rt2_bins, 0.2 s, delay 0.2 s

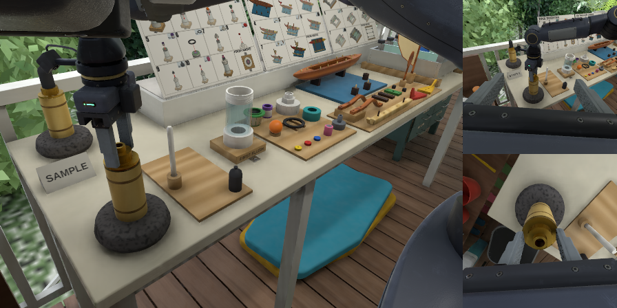R 608 -31 174, 0 0 -100, 47 -89 0, 49. L 352 181 444, 69 -67 -27, -71 -70 -4, 110. Camera 198 246 456, 47 -71 -53, -83 -56 2

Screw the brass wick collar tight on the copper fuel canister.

0 128 128 128 128 126 128 255 128 128 128 128 128 128 0
